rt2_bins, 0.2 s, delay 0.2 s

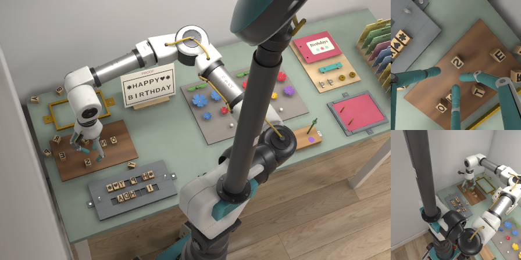R 462 159 67, 0 0 -100, 100 0 0, 30, tips 0 -38 200, 11 7 200, -12 6 199. Base. Camera -262 500 1572, 34 -39 -86, -61 -79 11

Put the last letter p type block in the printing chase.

0 133 134 128 132 130 82 211 128 128 128 128 128 128 128 128 128 128 128 128
